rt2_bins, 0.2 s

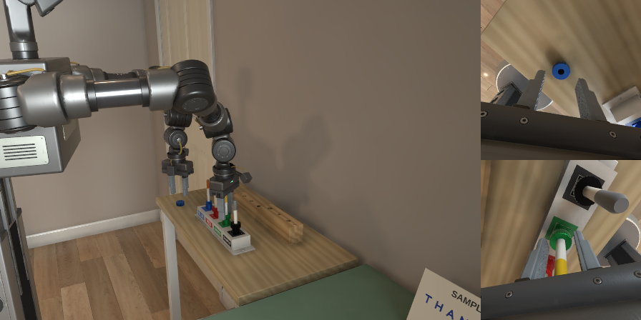R 555 -67 77, 0 0 -100, -64 -77 0, 37. L 442 226 54, 0 0 -100, 74 -67 0, 45. Base. Camera 325 -1184 582, 23 93 -28, 97 -25 -2

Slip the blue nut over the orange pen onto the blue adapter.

0 128 128 128 128 128 213 168 128 128 128 128 128 128 150 128 128 128
